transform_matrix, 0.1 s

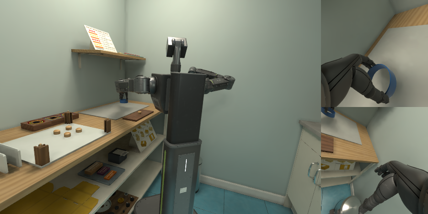R 406 -288 225, 0 0 -100, 100 0 0, 81, tips 13 -10 103, 18 89 104, 3 90 105, -11 90 102, -24 88 86. L 730 177 95, 1 0 -100, -90 -44 -1, 74, tips 13 5 104, 20 -81 105, 5 -82 105, -9 -35 47, -18 -35 43. Base. Camera -918 526 406, 89 -40 -22, -40 -91 6
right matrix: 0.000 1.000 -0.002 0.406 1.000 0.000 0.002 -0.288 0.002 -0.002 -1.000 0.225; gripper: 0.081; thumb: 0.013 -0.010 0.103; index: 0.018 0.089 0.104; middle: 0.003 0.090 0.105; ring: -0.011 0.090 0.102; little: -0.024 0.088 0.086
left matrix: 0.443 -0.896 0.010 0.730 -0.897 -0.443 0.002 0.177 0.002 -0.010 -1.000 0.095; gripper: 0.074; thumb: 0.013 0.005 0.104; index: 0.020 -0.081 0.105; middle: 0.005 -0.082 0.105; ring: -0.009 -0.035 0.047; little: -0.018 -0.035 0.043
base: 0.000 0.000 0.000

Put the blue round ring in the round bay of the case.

right matrix: 0.000 1.000 -0.003 0.406 1.000 0.000 0.001 -0.288 0.001 -0.003 -1.000 0.226
left matrix: 0.451 -0.893 0.009 0.716 -0.893 -0.451 0.004 0.199 0.001 -0.010 -1.000 0.098; gripper: 0.059; thumb: 0.013 -0.012 0.106; index: 0.020 -0.072 0.106; middle: 0.005 -0.074 0.105; little: -0.018 -0.034 0.043
